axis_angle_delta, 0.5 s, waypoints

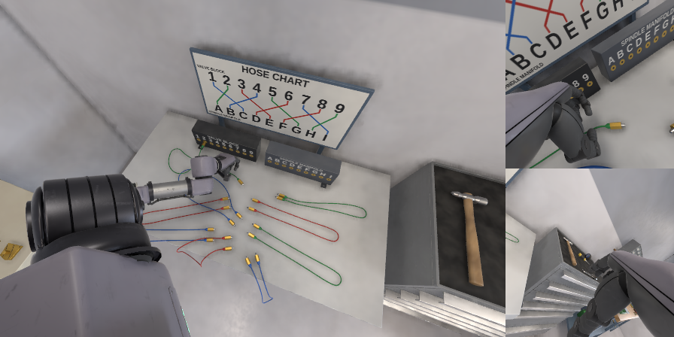R 406 -311 295, 48 -16 -86, 87 20 44, 96, tips 15 -12 123, 26 105 124, 5 106 125, -16 106 122, -40 102 103. L 307 466 67, 7 -14 -99, -80 -60 3, 13, tips 16 -27 109, 23 -66 110, 5 -44 75, -11 -40 66, -27 -38 60. Base. Head 62 62. Camera 190 57 896, 22 41 -88, 88 -47 0

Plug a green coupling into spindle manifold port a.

right position: 0.0 0.0 0.0; rotation: -0.82 -0.32 -0.48 0.1; thumb: 0.0 0.0 0.0; index: 0.0 0.0 0.0; middle: 0.0 0.0 0.0; ring: 0.0 0.0 0.0; little: 0.0 0.0 0.0
left position: 1.2 1.3 -1.2; rotation: 0.11 -0.05 -0.99 22.9; gripper: 1.2; thumb: 0.0 -0.1 0.0; index: 0.0 0.0 0.0; middle: 0.0 0.0 0.0; ring: 0.0 0.0 0.0; little: 0.0 0.0 -0.1
base: 0.0 -0.1 0.0
